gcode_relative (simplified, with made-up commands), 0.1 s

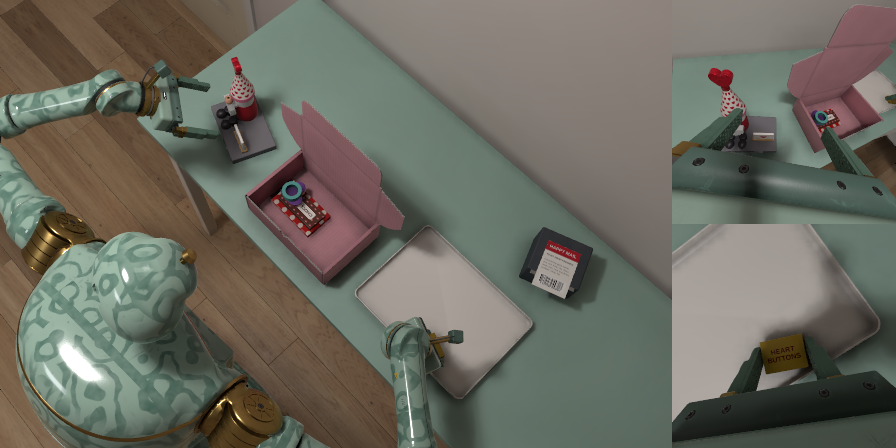R 485 -384 20, 37 -19 -91, -44 -90 0, 58. L 507 289 235, 67 -47 -58, -58 -81 -1, 110. Base. Camera 122 -410 1439, 29 25 -93, 67 -75 1

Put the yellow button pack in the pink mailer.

T1 G91 G1 X-0.2 Y0.3 Z0.4 A0.0 B0.0 C0.0 S54.7
